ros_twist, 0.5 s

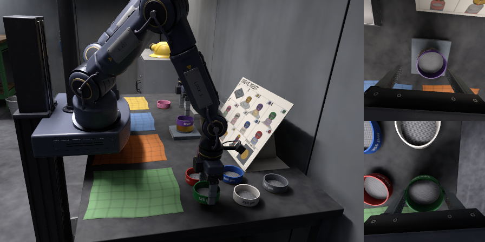R 384 -414 50, 0 1 -100, 1 -100 -1, 78. L 436 123 121, 0 0 -100, 0 -100 0, 102. Base. Camera 133 -1077 552, 22 90 -37, 97 -22 5

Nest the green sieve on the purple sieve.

right_twist: {linear: {x: 0.014, y: 0.132, z: 0.104}, angular: {x: 0.00, y: 0.00, z: 0.00}}
right_gripper: {position: 0.055}
left_twist: {linear: {x: -0.011, y: 0.134, z: 0.010}, angular: {x: 0.00, y: 0.00, z: 0.00}}
left_gripper: {position: 0.102}
cmd_vel: {linear: {x: 0.000, y: 0.000}, angular: {z: 0.000}}
